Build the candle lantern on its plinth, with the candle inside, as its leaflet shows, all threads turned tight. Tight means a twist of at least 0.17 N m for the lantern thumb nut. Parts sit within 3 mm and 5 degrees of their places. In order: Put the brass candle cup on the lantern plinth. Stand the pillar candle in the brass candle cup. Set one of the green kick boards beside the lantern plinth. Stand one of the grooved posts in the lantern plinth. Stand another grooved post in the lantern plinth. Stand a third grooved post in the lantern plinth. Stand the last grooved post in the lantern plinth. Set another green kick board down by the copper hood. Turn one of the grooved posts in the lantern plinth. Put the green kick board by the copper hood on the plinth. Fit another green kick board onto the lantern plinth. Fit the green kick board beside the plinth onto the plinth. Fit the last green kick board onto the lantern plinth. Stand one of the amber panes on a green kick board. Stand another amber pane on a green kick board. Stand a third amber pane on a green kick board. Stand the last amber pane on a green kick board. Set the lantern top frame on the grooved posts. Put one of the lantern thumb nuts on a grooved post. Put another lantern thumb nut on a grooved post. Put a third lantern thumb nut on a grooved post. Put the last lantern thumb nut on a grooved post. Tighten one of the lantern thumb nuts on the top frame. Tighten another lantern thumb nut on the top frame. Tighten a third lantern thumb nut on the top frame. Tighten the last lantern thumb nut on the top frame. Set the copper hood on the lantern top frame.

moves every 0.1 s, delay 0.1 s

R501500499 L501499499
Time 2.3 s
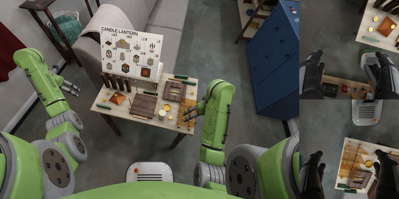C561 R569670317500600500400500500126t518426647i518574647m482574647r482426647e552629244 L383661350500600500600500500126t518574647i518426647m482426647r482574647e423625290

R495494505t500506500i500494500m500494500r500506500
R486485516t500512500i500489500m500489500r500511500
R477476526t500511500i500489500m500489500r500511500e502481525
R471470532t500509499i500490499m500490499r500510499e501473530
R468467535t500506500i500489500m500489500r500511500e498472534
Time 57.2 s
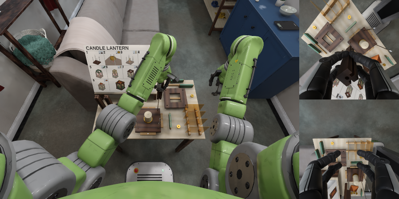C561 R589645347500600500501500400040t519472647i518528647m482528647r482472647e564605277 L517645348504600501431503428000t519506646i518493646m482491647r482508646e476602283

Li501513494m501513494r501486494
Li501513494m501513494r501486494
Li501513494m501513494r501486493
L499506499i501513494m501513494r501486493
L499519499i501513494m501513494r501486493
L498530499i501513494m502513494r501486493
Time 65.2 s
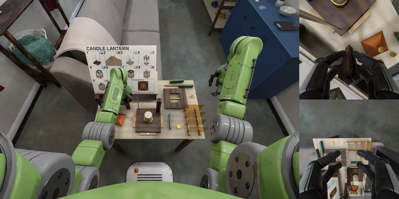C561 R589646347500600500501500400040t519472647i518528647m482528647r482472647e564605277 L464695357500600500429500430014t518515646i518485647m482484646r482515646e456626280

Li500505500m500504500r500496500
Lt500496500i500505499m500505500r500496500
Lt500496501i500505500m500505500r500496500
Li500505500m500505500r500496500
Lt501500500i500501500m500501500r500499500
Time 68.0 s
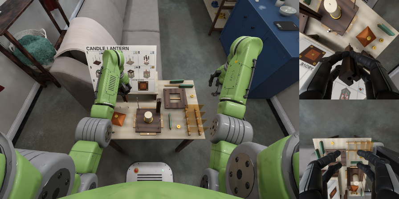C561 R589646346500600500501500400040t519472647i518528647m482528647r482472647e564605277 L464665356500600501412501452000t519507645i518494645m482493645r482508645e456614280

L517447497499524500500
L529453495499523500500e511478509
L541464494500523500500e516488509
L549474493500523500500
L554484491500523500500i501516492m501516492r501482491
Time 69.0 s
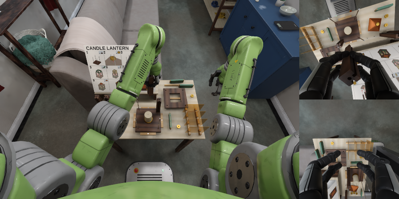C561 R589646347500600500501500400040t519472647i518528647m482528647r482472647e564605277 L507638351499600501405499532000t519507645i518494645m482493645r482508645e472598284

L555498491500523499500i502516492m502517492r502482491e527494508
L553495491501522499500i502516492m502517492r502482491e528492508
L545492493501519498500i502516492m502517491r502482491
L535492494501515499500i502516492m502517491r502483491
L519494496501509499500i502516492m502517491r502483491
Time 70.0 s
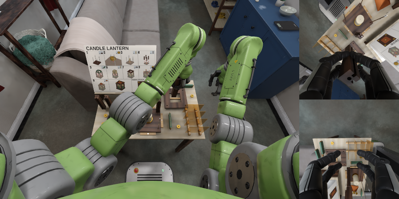C561 R589646347500600500501500400040t519472647i518528647m482528647r482472647e564605277 L537636346501600501427500569000t518507645i518494645m482492645r482508645e489591287

Li502516492m502517491r502483491 B480512501
Li502516492m502517491r502483491 B466520501
Li502516492m502517491r502483491 B457526501
Li502516492m502517491r502483491 B451530501
Li502516492m502517491r502483491 B451530502
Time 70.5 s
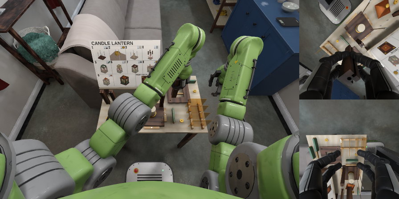C561 R588646345500600500501500400040t519472647i518528647m482528647r482472647e563605276 L536636345501600501427500569000t518507645i518494645m482492645r482508645e488592287

Li502516492m502517491r502483491 B456526502
Li502516492m502517491r502483491 B466520501
Li502516492m502517491r502483491 B480512500
Li502516492m502517491r502483491
Li502516492m502517491r502483491
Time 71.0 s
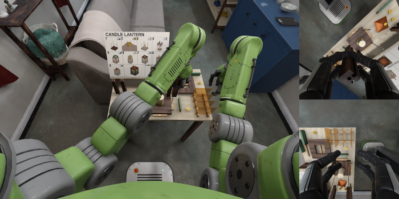C560 R590645348501600500501500400040t519472647i518528647m482528647r482472647e566605280 L537635348502600502428500569000t518507645i518494645m482492645r482508645e491592291

Li502516492m502517491r502483491
Li502516492m502517491r502483491
Li502516492m502517491r502483491
Li502516492m502517491r502483491
Li502515492m502517491r502483491
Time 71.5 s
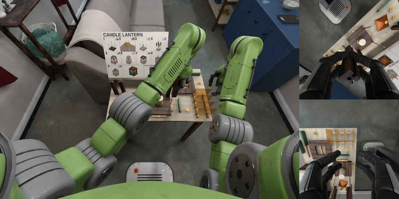C561 R588646346500600500501500400040t519472647i518528647m482528647r482472647e563605275 L536635346501600501427500569000t518507645i518494645m482492645r482508645e488591286

Li502515492m502517491r502483491
Li502516492m502517491r502483491
Li502516492m502517491r502483491
L500500500i502516492m502517491r502483491
L500507498i502515492m502517491r502483491
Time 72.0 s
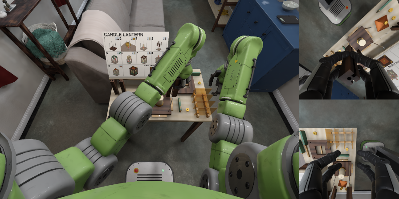C561 R589646347500600500501500400040t519472647i518528647m482528647r482472647e563605276 L537636346501600501428500569000t518507645i518494645m482492645r482508645e488591287

L500516497501499500500i502515492m502517491r502483491
L500516497i502515492m502517491r502483491
Li502516492m502517491r502483491
L500501500500500500500i502515492m502517491r502483491
Li502515492m502517491r502483491
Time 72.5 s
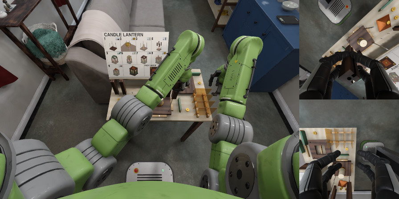C560 R589646347500600500501500400040t519472647i518528647m482528647r482472647e564605277 L538641347501600501427500568000t518507645i518494645m482492645r482508645e489595287

Li502515492m502517491r502483491
Li502515492m502517491r502483491
Li502515492m502517491r502483491
Li502515492m502517491r502483491
Li502515492m502517491r502483491
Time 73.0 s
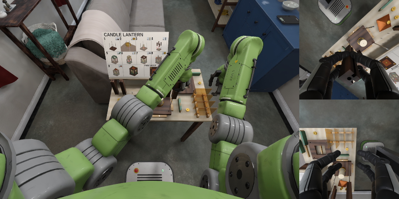C561 R589646346500600500501500400040t519472647i518528647m482528647r482472647e563605277 L538641347501600501427500568000t518507645i518494645m482492645r482508645e489595287

Li502515492m502517491r502483491
Li502515492m502517491r502483491
Li502515492m502517491r502483491
Li502515492m502517491r502483491
L498500498i502515492m502517491r502483491
Li502515492m502517491r502483491
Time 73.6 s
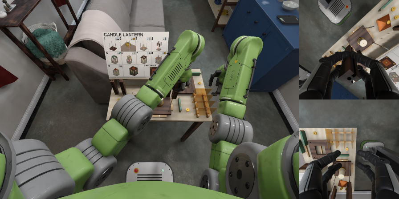C561 R589646346500600500501500400040t519472647i518528647m482528647r482472647e563605277 L538641347501600501427500568000t518507645i518494645m482492645r482508645e489595287

Li502515492m502517491r502483491
Li502515492m502517491r502483491
Li502515492m502517491r502483491
L498499498500501500500i502515492m502517491r502483491
L496499497499502500500i502515492m502517491r502483491
L496499496499503500500i502515492m502517491r502483491
L497500497i502515492m502517491r502483491
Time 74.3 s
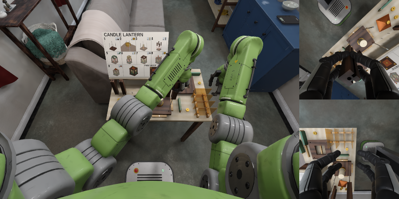C561 R589646346500600500501500400040t519472647i518528647m482528647r482472647e563605277 L537642346501600500428500570000t518507645i518494645m482492645r482508645e489595287

L498502498i502515492m502517491r502483491
L499504499i502515492m502517491r502483491
L499506499i502515492m502517491r502483491
L499507499i502515492m502517491r502483491
L498506499i502515492m502517491r502483491
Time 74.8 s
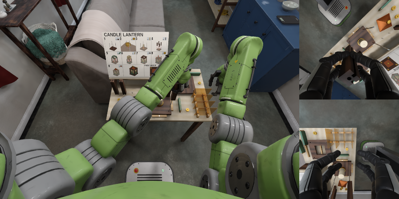C561 R589646347500600500501500400040t519472647i518528647m482528647r482472647e563605277 L537644346501600500429500571000t518507645i518494645m482492645r482508645e488596287

L498503498i502515492m502517491r502483491
Li502515493m502517491r502483492
Li502515493m502517491r502483492
L499499499i502515492m502517491r502483491
L499504499i502516492m502517491r502483491
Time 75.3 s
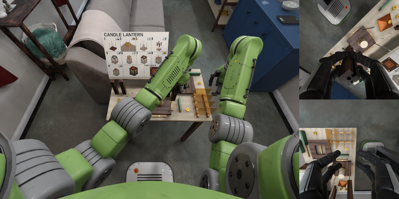C561 R589646346500600500501500400040t519472647i518528647m482528647r482472647e563605277 L537645346501600500429500570000t518507645i518494645m482492645r482508645e488598287

L499516499i502516492m502517491r502483491
L499528499i502515492m502517491r502483491
L499534499i502515492m502517491r502483492
L499536498i502515492m502517491r502483492
L499538498i502515492m502517491r502483491
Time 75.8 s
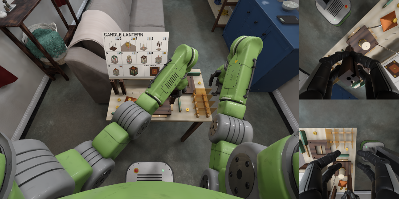C561 R589646347500600500501500400040t519472647i518528647m482528647r482472647e563605277 L537657346500600500429500570000t518507645i518494645m482492645r482508645e488603286

L499539498i502515492m502517491r502483491
L499538498i502515492m502517491r502483491
L499538498i502515493m502517492r502483492
L499538498i502515493m502517492r502483492
L499536498i502515493m502517492r502483492
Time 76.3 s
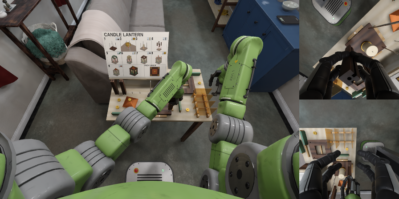C561 R589646346500600500501500400040t519472647i518528647m482528647r482472647e564605276 L537678346500600500429500570000t518508645i518494645m482493645r482508645e488613286

L499530498i502515492m502517491r502483491
L499522498i502515492m502517491r502483491
L499511498i502515492m502517491r502483491
Li503515493m502517492r502483492
Li503515493m502517492r502483492
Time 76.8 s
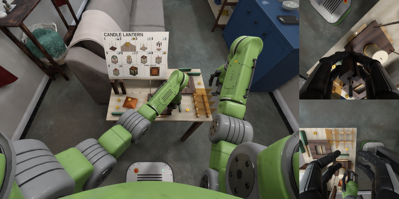C561 R589646346500600500501500400040t519472647i518528647m482528647r482472647e563605276 L537689346500600500429500570000t518508645i518494645m482493645r482508645e488618286

Li503515493m503517492r502483492
Lt499493497i502509496m502510495r502489495
Lt500499499i500502499m500502499r500498499
Lt500501500i500499500m500499500r500501500
Lt500501500i500499500m500499500r500501500
Lt500501500i500498500m500498500r500501500
Lt500502500i500497500m500498500r500502500
L499499499t500508500i500490500m500491500r500507500
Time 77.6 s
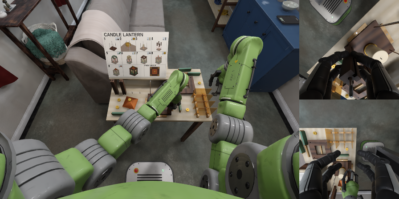C561 R589646346500600500501500400040t519472647i518528647m482528647r482472647e563605277 L537689346501600500429500570002t519510646i518492646m482490646r482512646e488618286

Lt500510500i500490500m500491500r500509499
Lt500507501i500492501r500508500
Lt500502501m500497501r500503501
Lr500500501
hold
L499493499i500499500e500494501
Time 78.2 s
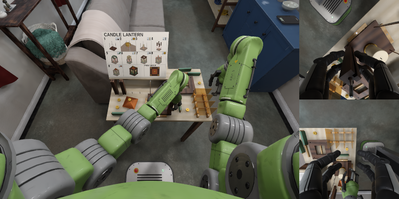C561 R589646347500600500501500400040t519472647i518528647m482528647r482472647e563605277 L537689346501600500429500570021t519519647i518482647m482481647r482520647e488618286

L499478499
L499461499500501500500
L497451499500503500500
L492446503500507500500
L479450509500513500500
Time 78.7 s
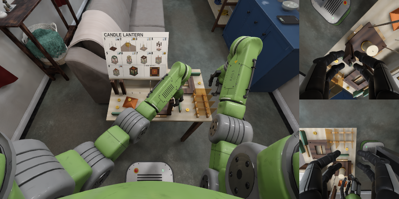C561 R589646346500600500501500400040t519472647i518528647m482528647r482472647e563605277 L536673346501600501431500573022t519519647i518481647m482481647r482519647e487613285

L466459516499518501500
L456469521499520501500
L451476524499520501500e481479511
L448483525500520501500
L448487525500520501500
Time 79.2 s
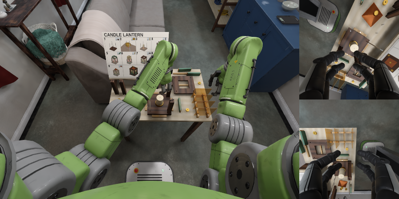C561 R589646347500600500501500400040t519472647i518528647m482528647r482472647e563605277 L517656356501600500458500591022t519519647i518481647m482481647r482519647e480604288

L448490525500520501500
L447493525500520501500
L447497525500520501500e480494516
L447500525501519500500e480497517
Re500499502 L447502525501519500500e480501519
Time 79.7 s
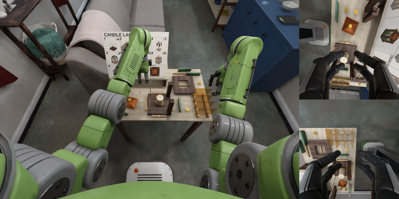C561 R589646346500600500501500400040t519472647i518528647m482528647r482472647e564605277 L491652370500600500493501600022t519519647i518481647m482481647r482519647e469597295

Re500497501 L447505525501520501500e480500520
L448510525501520501500
L450515524501520501500
L453522522501520500500
L461528518501518500500
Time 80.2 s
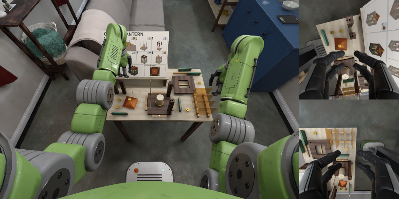C561 R589645346500600500501500400040t519472647i518528647m482528647r482472647e564603276 L464657383500600499528501596022t519519647i518481647m482481647r482519647e459596305

L475532511501515500500
L488529505501510501500
L496517501502505501500
hold
L501499497501500500500
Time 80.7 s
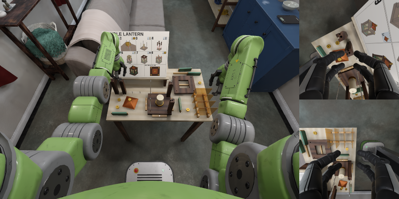C561 R589645346500600500501500400040t519472647i518528647m482528647r482472647e564603276 L455669388500600500546500589022t519519647i518481647m482481647r482519647e454598311

hold
hold
hold
hold
L500500499
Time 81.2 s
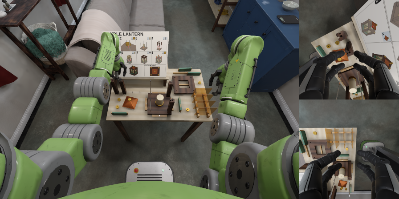C561 R589645346500600500501500400040t519472647i518528647m482528647r482472647e564603276 L455669388500600500546500589022t519519647i518481647m482481647r482519647e454598311

hold
hold
hold
hold
L499510500500503500500
L498521501500505500500
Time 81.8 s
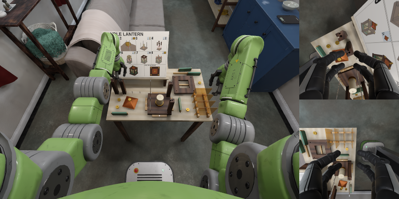C561 R589645346500600500501500400040t519472647i518528647m482528647r482472647e564603276 L455670388500600500546500589022t519519647i518481647m482481647r482519647e454598311

L498529501500505500500
L498531500
L499533499
L499532498
L500527498
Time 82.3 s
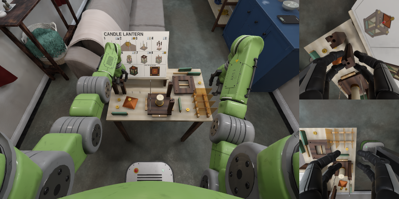C561 R589645346500600500501500400040t519472647i518528647m482528647r482472647e564603276 L455686389500600499551501586022t519519647i518481647m482481647r482519647e454602314

L499522498
L500513498
hold
L500499498
hold
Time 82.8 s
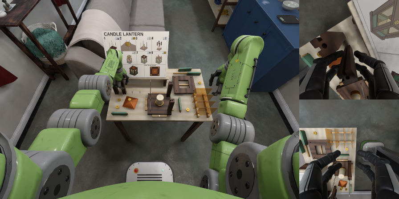C561 R589645346500600500501500400040t519472647i518528647m482528647r482472647e564603276 L455694389500600500551500586022t519519647i518481647m482481647r482519647e454603317

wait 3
L499498497
L499498496
hold
L500498497
hold
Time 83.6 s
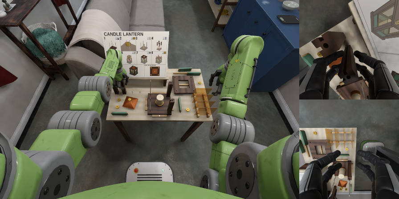C561 R589645346500600500501500400040t519472647i518528647m482528647r482472647e564603276 L454694389500600500551500586022t519519647i518481647m482481647r482519647e454603316

hold
Lt500495500i500505500m500506500r500495500
hold
Lt500495500i500505500m500506500r500495500
Lt500495500i500505500m500506500r500495500
Lt500495500i500505500m500506500r500495500
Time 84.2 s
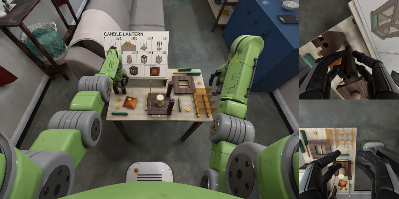C561 R589645346500600500501500400040t519472647i518528647m482528647r482472647e564603276 L454694389500600500551500586013t519514647i518485647m482486647r482515647e454603316

Lt500495500i500505500m500506500r500495500
L500499498t499500500i500505500m500500499r500495500
Lt500501500i500505500r500495500
Lt500498499i500502499m500504498r500498499
L500499497t500491497i500507496m500513496r500493496
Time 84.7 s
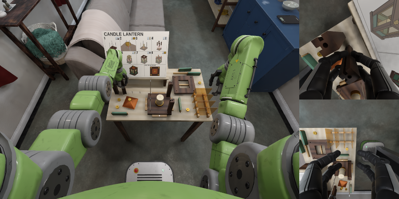C561 R589645346500600500501500400040t519472647i518528647m482528647r482472647e564603276 L455694389500600500551500586004t518511647i518491647m482490647r482509647e454603316

Lt500486494i500514492m500520492r500486492
Lt500485493i500519490m500521490r500481490
hold
Lm500518491
Lt499488494
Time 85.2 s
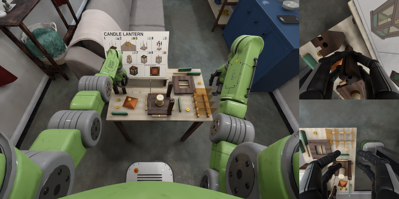C561 R589645346500600500501500400040t519472647i518528647m482528647r482472647e564603276 L455694389500600500551500586000t520507646i518492646m482494646r482508646e454603316

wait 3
L499493498
L500483497e500504494
L500476497
L500473497
L499479498
L499489498
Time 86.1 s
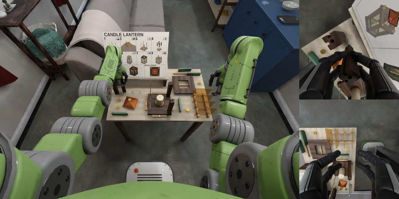C561 R589646346500600500501500400040t519472647i518528647m482528647r482472647e564604276 L455686389500600500551500586000t520507646i518492646m482494646r482508646e454606313

L499497498
L500499498
hold
hold
L500482498500487500500
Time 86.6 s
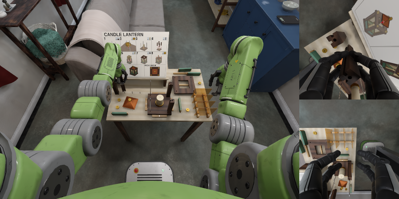C561 R589646346500600500501500400040t519472647i518528647m482528647r482472647e564604276 L455684389500600500551500586000t520507646i518492646m482494646r482508646e454605312

L500465498500472500500
L501451497501460500500
L505448493500454500500
L513448487500451500500
L522452480499451500500
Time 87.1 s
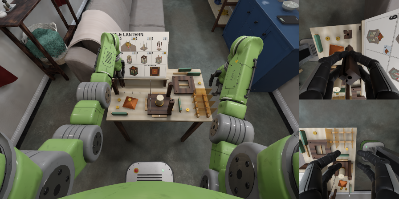C561 R589646346500600500501500400040t519472647i518528647m482528647r482472647e564604276 L456667388500600501503499600000t520507646i518492646m482494646r482508646e454603309

L530458474499451500500t498488494i501518491m501517492r501481490
L535463471499451500500
L538468468499450500500
L539472467499450499500e516495482
L540477465499450499500e516488479
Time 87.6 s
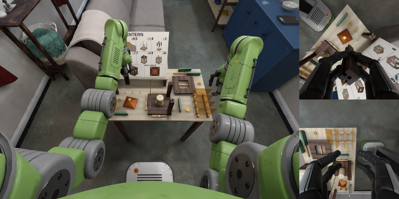C561 R589646346500600500501500400040t519472647i518528647m482528647r482472647e564604276 L470646375499600501425498566000t519507646i518492646m482494646r482508646e461604300

L541480464499451500500e516482478
L542483464499451500500e515482477
L543486463499450500500e515486479
L542492463499451499500e514495481
L539499466499455499500e513502484
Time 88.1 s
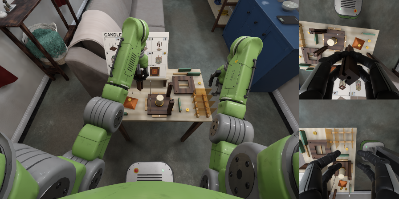C561 R589646346500600500501500400040t519472647i518528647m482528647r482472647e564604276 L492637358499600501401499484000t519507646i518492646m482494646r482508646e468598288

L528509475499465500500e509507488
Re500500501 L516517485499477500500e505511494
L505513493499489499500
L500505497499496499500
hold
